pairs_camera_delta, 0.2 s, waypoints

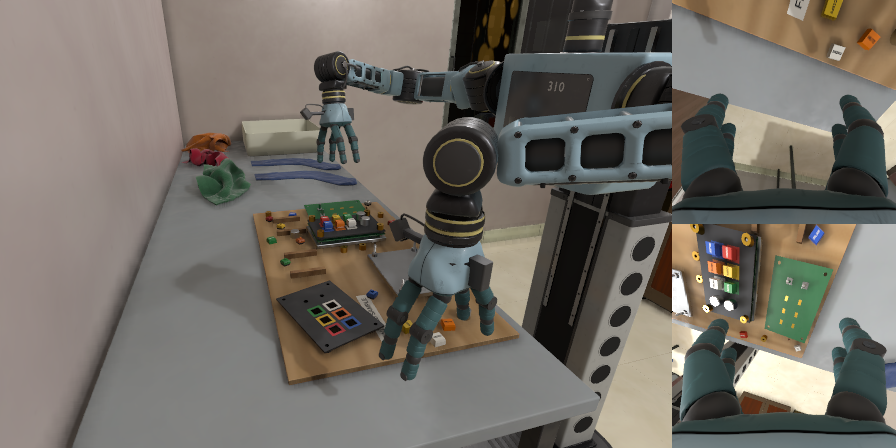R 4 -172 1015, 6 98 21, -47 -16 87, 112, tips 19 -66 131, 19 66 131, -19 66 131, -19 -66 131. L 124 135 470, 0 92 39, 83 -22 51, 112, tips 19 66 131, 19 -66 131, -19 -66 131, -19 66 131. Base. Camera 403, 0 -92 -39

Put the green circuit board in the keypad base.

R: position x=-16 y=+12 z=-9 rotation rx=+1.4 ry=-30.5 rz=-6.8 thumb thumb_x=+0 thumb_y=+0 thumb_z=+0 index index_x=+0 index_y=+0 index_z=+0 middle middle_x=+0 middle_y=+0 middle_z=+0 ring ring_x=+0 ring_y=+0 ring_z=+0 | L: position x=+0 y=+0 z=+0 | base forward=+0 left=+0 turn_left=+0.0
